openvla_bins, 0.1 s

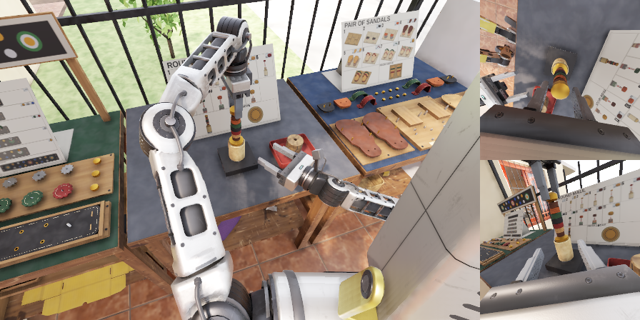R 90 -18 699, -76 -50 42, 65 -59 47, 66. L -14 -151 674, 1 63 78, -34 -73 60, 44. Base. Camera 666, -1 -63 -77

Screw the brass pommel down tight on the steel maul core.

128 128 128 128 128 128 154 128 128 128 128 126 125 10 128 128 128
